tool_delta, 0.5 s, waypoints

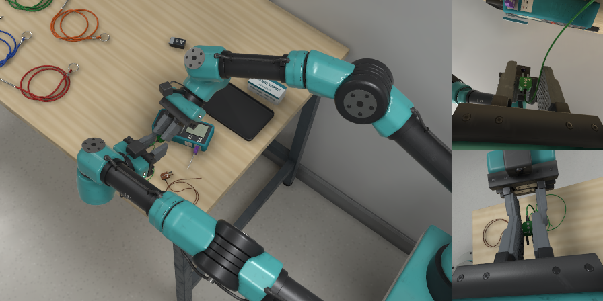R -88 1263 771, -59 50 -63, -73 1 69, 16. L -106 1292 753, 66 28 70, -73 1 69, 30. Camera 1400, 4 87 50, 100 -5 0

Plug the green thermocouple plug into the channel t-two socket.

R500500500500500500485 L500500500500500500470
